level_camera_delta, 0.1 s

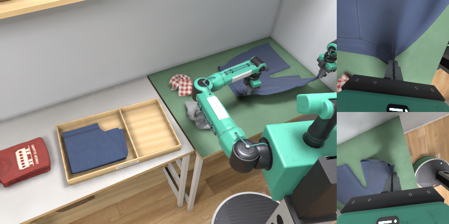R 911 1204 1309, 0 100 1, 27 1 -96, 3. L 500 1288 1246, 1 100 -1, 33 -1 -94, 3. Base. Camera 2166, 2 76 64, 100 -3 0

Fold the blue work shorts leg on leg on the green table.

R493475518500500500503 L497486508500500500499 B500500500
